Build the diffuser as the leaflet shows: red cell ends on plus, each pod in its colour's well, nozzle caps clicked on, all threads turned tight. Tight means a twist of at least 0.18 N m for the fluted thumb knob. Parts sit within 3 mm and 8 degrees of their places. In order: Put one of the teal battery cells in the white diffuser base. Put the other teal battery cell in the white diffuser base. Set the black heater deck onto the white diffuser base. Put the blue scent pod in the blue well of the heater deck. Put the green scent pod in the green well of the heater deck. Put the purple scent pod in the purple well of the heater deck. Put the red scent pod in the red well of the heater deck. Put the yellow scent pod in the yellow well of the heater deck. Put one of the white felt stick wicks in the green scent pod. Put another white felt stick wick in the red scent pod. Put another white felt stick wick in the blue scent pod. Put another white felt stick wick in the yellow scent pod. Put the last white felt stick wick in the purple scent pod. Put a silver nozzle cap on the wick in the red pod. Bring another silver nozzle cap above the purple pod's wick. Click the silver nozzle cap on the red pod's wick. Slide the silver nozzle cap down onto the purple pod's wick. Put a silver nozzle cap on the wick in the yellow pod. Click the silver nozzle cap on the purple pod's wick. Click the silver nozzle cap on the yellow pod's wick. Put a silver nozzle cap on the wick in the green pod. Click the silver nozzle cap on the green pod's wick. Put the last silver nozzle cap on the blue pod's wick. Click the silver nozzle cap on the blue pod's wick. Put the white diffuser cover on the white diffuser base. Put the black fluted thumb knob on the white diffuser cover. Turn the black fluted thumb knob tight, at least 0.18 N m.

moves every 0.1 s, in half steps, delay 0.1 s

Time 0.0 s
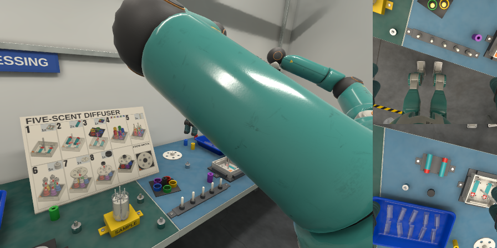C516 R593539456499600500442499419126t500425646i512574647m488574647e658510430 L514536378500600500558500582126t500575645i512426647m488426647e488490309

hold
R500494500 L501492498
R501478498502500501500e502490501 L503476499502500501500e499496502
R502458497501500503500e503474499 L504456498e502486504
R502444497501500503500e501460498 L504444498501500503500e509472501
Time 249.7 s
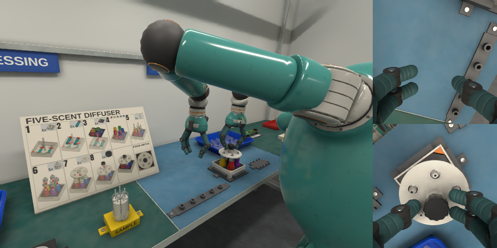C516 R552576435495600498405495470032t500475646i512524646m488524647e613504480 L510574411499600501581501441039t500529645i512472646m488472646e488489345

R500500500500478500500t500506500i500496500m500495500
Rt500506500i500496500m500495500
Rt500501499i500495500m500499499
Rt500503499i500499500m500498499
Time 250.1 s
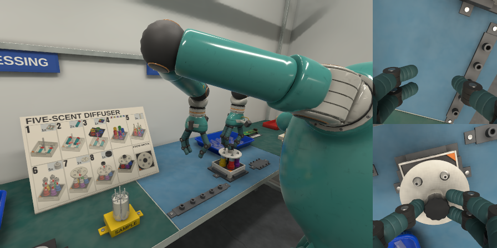C516 R552575435495600497412495452023t500479646i512520647m488520647e613505480 L510574411499600501581501441039t500529645i512472646m488472646e488489345

Rt500512495i500493497m500491497
Rt500522491i500486495m500484495
R500500500t500528486i500481492m500479492
hold
Rt500526487
Rm500479492
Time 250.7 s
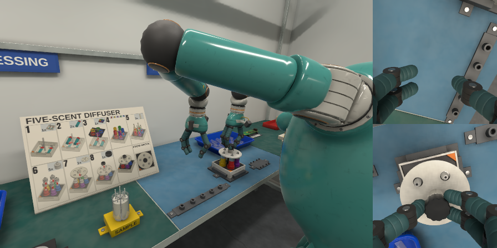C516 R552576435495600497412495453019t500482645i512518646m488519646e613505480 L510574411499600501581501441039t500529645i512472646m488472646e488489345

hold
R498498499500508500500
R498500499500546500500
R499500497500586500500
R499500497500604500500
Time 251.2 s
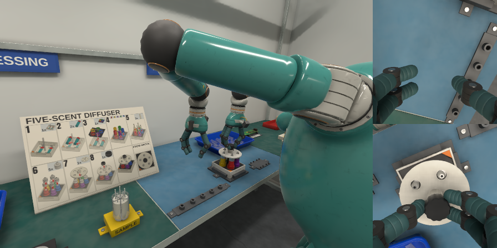C516 R552576434495600499401495485019t500482645i512518646m488519646e613504480 L510574411499600501581501441039t500529645i512472646m488472646e488489345

R499500497500610500500e491488492
R497500498500610500500
R497500498500610500500
R497500498500610500500
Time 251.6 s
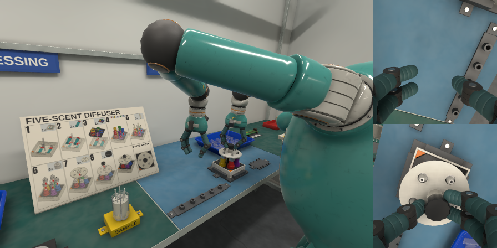C516 R552576434495600503422495563019t500482645i512518646m488519646e611503478 L510574411499600501581501441039t500529645i512472646m488472646e488489345

R497500498500610500500
R497500498500610500500
R497500501500608500500
R497500501500610500500
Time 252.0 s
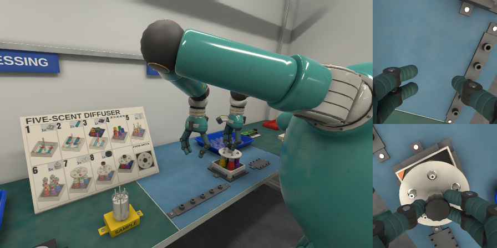C516 R551576434499600505494495600019t500482645i512518646m488519646e609503477 L510574411499600501581501441039t500529645i512472646m488472646e488489345

R497500501500610500500e491494492
R497500501500608500500
R499500502500608500500
R499500502500610500500
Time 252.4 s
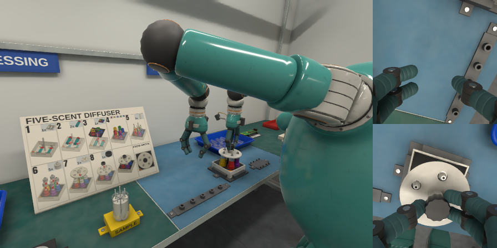C516 R551576434503600504569495572019t500482645i512518646m488519646e607503475 L510574411499600501581501441039t500529645i512472646m488472646e488489345

R499500502501610498500
R499500502500610500500
R501500503500608500500
R502500501500610500500
